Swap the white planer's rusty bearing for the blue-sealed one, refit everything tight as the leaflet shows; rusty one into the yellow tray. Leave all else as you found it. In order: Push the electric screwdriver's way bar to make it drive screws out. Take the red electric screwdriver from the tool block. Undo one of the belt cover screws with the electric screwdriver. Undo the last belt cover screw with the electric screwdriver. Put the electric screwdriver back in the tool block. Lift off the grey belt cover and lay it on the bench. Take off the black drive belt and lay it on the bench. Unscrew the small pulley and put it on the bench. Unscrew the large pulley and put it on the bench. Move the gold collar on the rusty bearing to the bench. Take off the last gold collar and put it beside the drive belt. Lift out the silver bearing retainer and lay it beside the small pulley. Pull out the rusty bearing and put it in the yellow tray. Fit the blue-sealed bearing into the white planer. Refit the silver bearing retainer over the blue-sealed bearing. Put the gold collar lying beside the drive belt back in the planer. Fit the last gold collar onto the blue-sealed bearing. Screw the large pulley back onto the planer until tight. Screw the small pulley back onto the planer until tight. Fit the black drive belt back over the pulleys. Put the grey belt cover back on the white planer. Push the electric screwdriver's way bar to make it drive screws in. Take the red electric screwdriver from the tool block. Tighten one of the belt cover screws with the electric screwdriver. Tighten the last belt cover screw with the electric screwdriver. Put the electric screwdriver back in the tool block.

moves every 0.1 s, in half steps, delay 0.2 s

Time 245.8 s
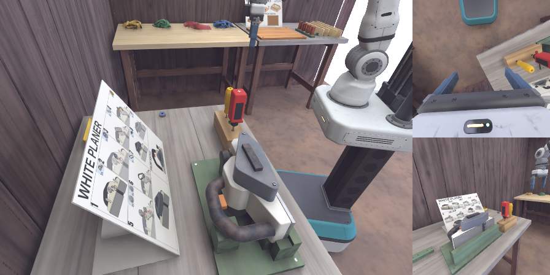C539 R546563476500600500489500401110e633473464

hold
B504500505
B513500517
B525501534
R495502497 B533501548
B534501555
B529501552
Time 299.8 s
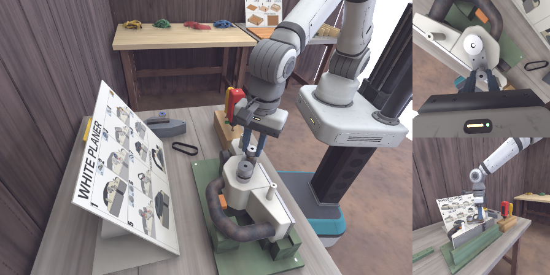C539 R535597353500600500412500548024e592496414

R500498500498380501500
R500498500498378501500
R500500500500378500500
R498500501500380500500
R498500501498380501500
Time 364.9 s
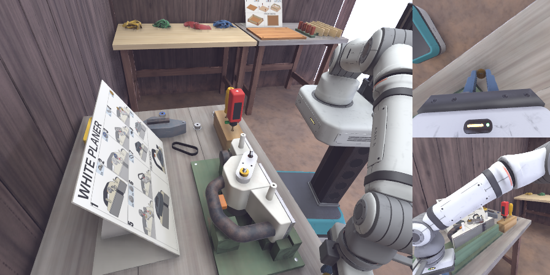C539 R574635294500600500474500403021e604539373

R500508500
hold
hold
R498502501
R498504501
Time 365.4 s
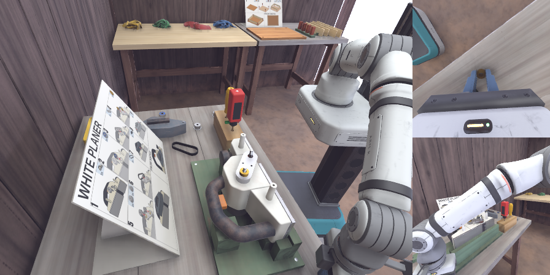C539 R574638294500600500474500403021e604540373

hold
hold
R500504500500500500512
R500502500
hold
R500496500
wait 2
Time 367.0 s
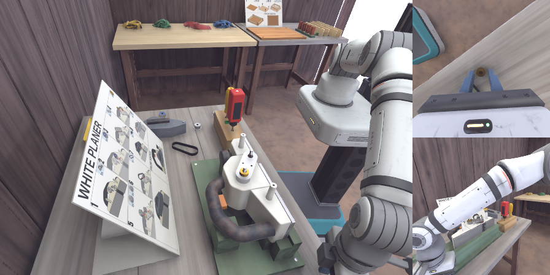C539 R573632294500600500476500403033e604535374

R463406540500482500500
R450410549500482500500
R448414553500480500500
R445416556503480500500
R444418557503482500500
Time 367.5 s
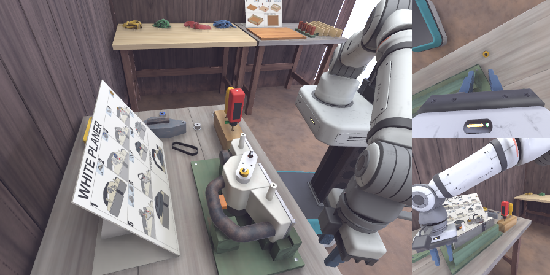C539 R565609302500600499491499400033e601519384

R442422558500482500500
R441430563500480500500
R434450571500480500500
R425474576501482502500
R422492578500482500500
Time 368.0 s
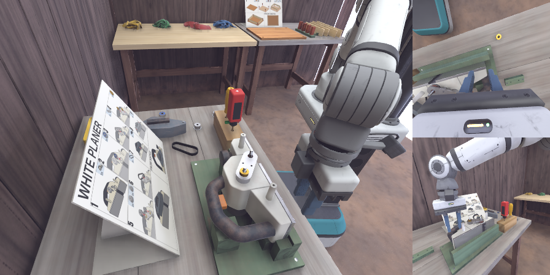C539 R551590316500600500509500400033e597508395

R424496577500482500500
R437500565502484499500
R448500550501488502500
R468500533501492502500
R479498521
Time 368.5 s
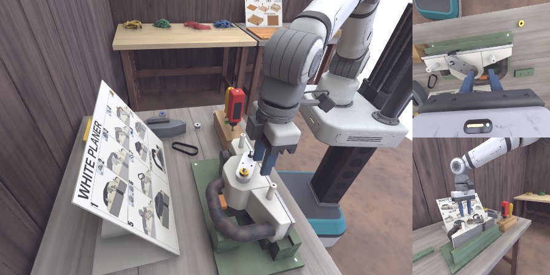C539 R533588334501600500523500403033e590504404

R491498511
R495500504
hold
hold
hold
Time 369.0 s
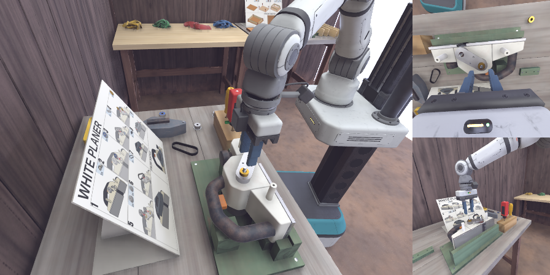C539 R529588338500600500526500403033e589504406

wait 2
R500520497
R500540497500498500500
R499554498
R500550500
R501540502
R500526500
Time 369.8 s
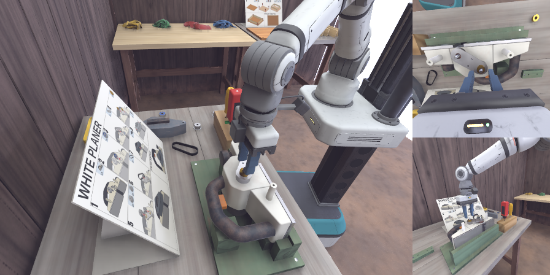C539 R529597338500600500526500404033e587507404

R500514500
hold
hold
R500498500500500500467
hold
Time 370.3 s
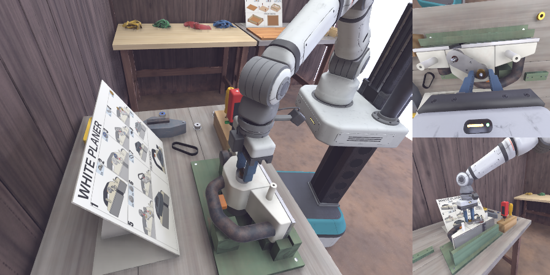C539 R529600338500600500526500404033e586508403

hold
hold
hold
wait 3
R500478500
R500456503500502500500
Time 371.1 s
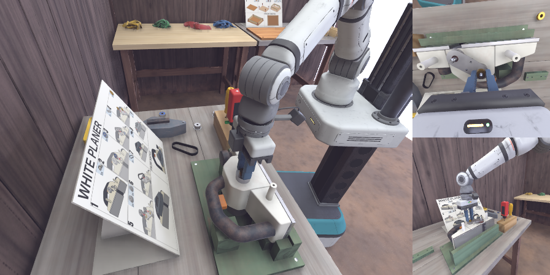C539 R529600338500600500526500404021e586508403

R496438514500510500500
R489438530500520500500
R476450561500532500500
R466466586500538500500
R462482597502536499500
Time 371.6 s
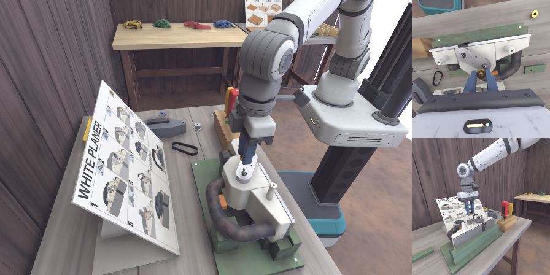C539 R527588343500600500514500401021e588502409

R466492591502532499500
R469502583500530500500
R469510580500530500500
R466524588500532500500
R462540594500536500500
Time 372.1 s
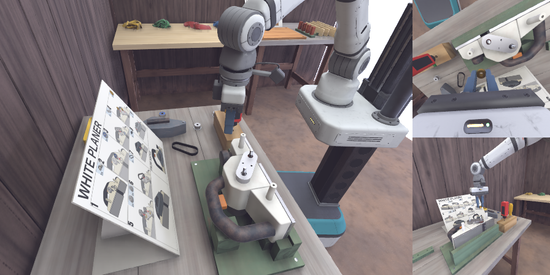C539 R518587366500600500485500401021e586496420

R462554597501538502500
R466564591501538502500
R468568581501536502500
R471568573500534500500
R476562564500530500500
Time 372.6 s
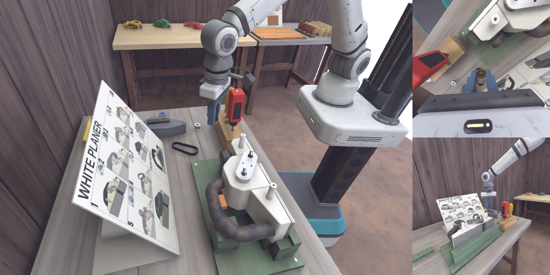C539 R509600388500600500455500411021e580496429

R478560557500526500500
R476566558501528502500
R474578565500532500500
R474588568500536500500
R476590561500536500500
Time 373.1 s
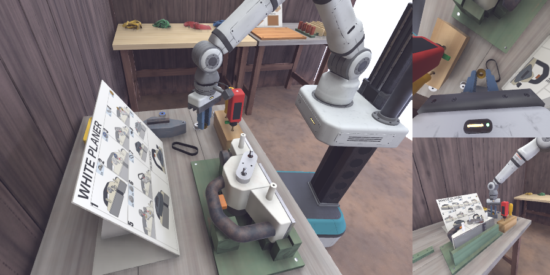C539 R503617404500600500434500425021e571502433

R483582544501530502500
R490568525501522502500
R496544511500512500500
R500526503
R500512500
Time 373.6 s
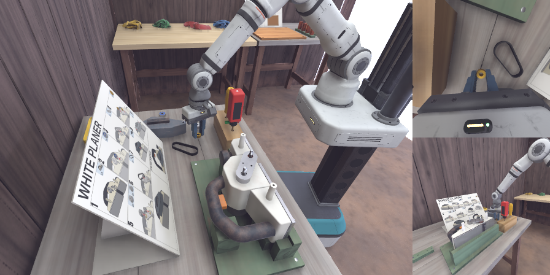C539 R499636413500600500418500442021e562512436

R500508500
hold
R500502500
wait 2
R500502500500500500512
R500500500
hold
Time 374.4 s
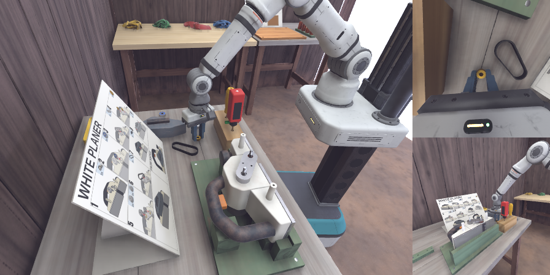C539 R499637413500600500418500442021e561513435

hold
hold
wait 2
R500476497500492500517
R502450493500480500500
R503420479501460502500
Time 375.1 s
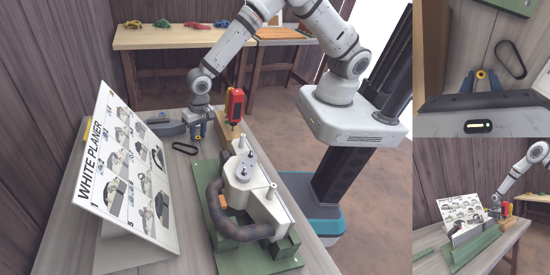C539 R499637413500600500418500442033e561512436

R504406465500444500500
R501396449500434500500
R502398445500432500500
R504408446500438500500
R505422451500444500500
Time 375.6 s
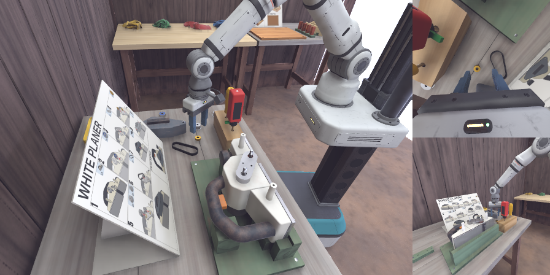C539 R499616406500600500449500414050e571502434

R508430448500446500500
R514432440500442500500
R528436423500432500500
R541444411499424498500
R553458403499422498500
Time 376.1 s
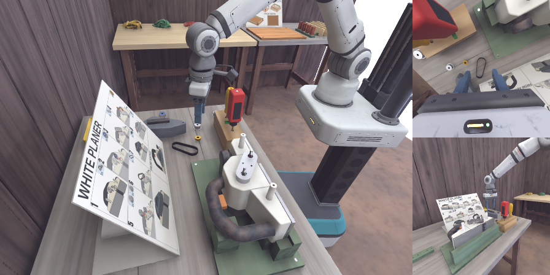C539 R501597392499600500498500400050e577498429

R560470402500422500500
R566484402500424500500
R569492403500428500500
R570498404500430500500
R567498407500434500500
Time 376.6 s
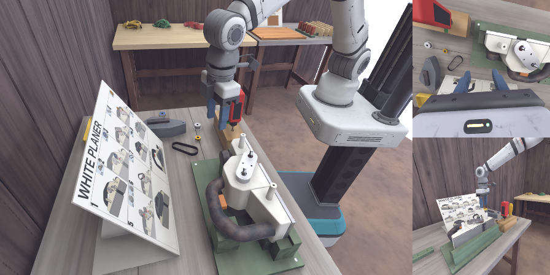C539 R516589368500600500560500420050e585497420

R559500419500444500500
R547500435499454498500
R533500458499468498500
R520500474499480498500
R509500486
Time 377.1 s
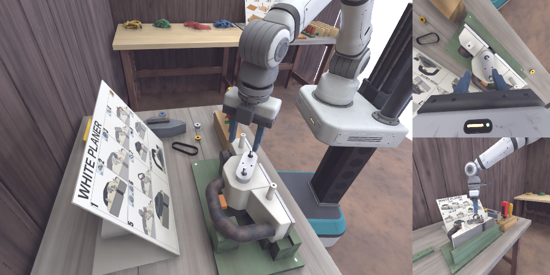C539 R530589348500600500591500459050e591498411

R502500496500498500500
hold
hold
hold
hold
hold
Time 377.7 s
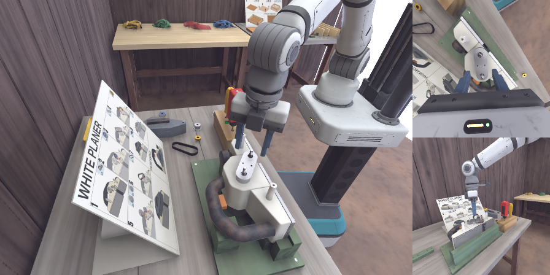C539 R532589345500600500593500464050e591499410

R501520502
R501540502
R501556502
R499552498
R500542500
R500528500
R500512500
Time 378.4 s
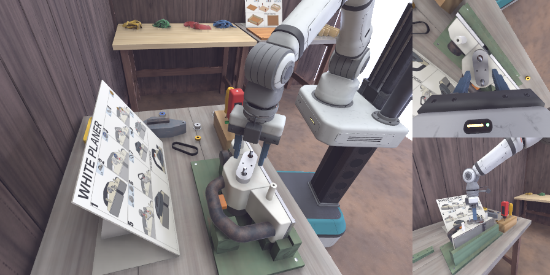C539 R532600346500600500593500464050e589502408

hold
hold
R500500500500500500460
R500500500500500500460
R500500500500500500460
R500500500500500500460
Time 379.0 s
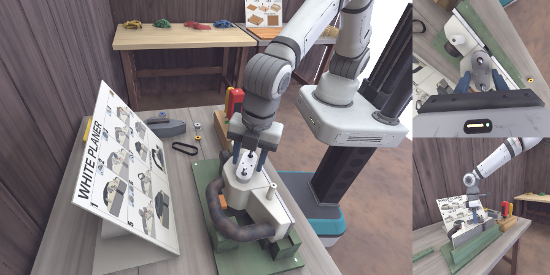C539 R532602346500600500593500464044e589502408

R501500502500500500462
hold
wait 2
R500476500
R498454501
R494434511500506500500
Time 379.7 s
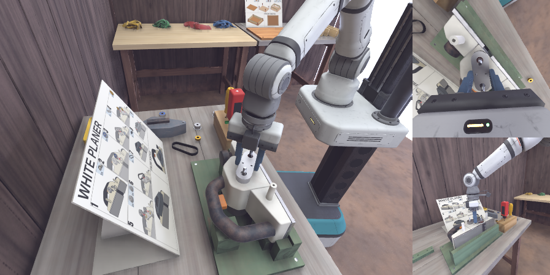C539 R532601346500600500593500464037e589502408

R484436524500512500500
R461450550500520500500
R444468576500524500500
R433486593500526500500
R432498599500526500500
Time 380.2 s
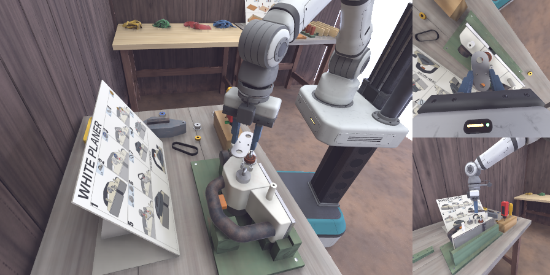C539 R525588354500600500588500453037e589497415

R438508602500524500500
R446514606501524502500
R456522608501524502500
R463526609501524502500
R469532610500524500500
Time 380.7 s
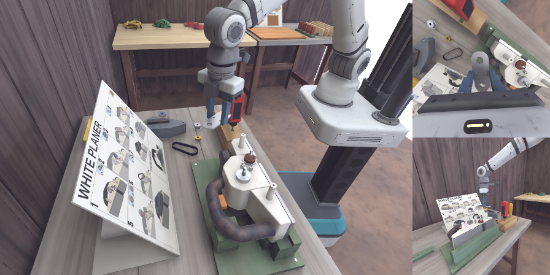C539 R511590380500600500576500435037e583495427

R473534612500524500500
R475536612500524500500
R475534612503524500500
R473534612503524500500
R473534612500524500500
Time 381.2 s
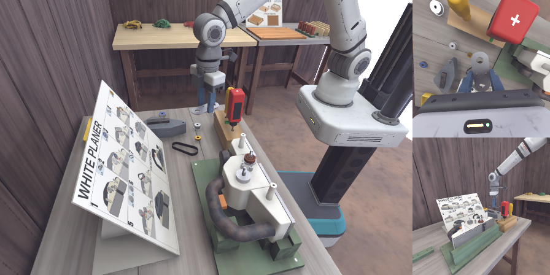C539 R503598408500600500561500421037e579494438

R473536612500524500500
R475536612500524500500
R474538610501524502500
R476540609501524502500
R476554600502526499500
